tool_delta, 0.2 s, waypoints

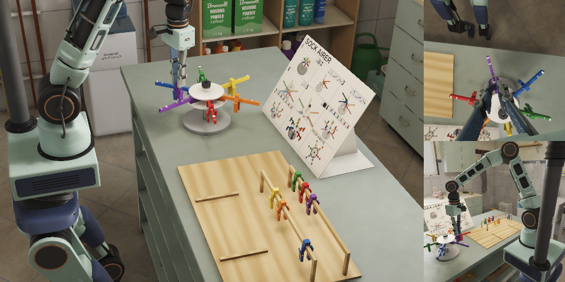R -100 929 1739, -1 100 0, -62 -1 79, 14. Base. Camera 1980, 0 55 83, 100 0 0

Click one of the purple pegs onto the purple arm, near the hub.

R498497525499503500486 B500500500
